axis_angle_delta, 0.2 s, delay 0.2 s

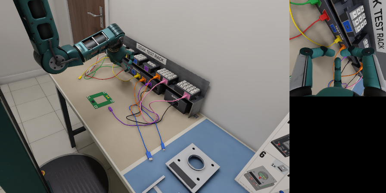R 480 73 110, 62 -4 -78, 38 -86 34, 17, tips 0 -17 136, 14 8 137, -15 9 137. Base. Camera -30 -603 554, 56 57 -60, 76 -64 9

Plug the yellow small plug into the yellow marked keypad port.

position: -0.2 0.4 -0.1; rotation: -0.12 0.09 0.99 2.3; index: 0.0 0.0 0.0; middle: 0.0 0.0 0.0
base: 0.0 0.0 0.0
